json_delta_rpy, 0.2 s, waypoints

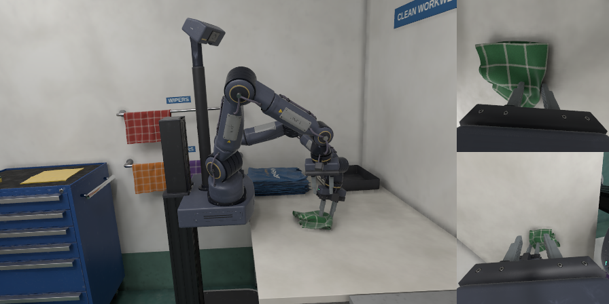R 415 -268 1022, 10 21 -97, -96 27 -4, 44. L 485 -73 837, -21 0 -98, 97 9 -21, 36. Base. Camera 119 -1312 1420, -3 97 -22, 100 2 -7

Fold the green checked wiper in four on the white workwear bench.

{"right": {"position": {"x": 0.0, "y": 0.2, "z": 0.0}}, "left": {"position": {"x": 0.9, "y": 0.2, "z": 8.7}}, "base": {"forward": -0.2, "left": 0.1, "turn_left": 0.0}}
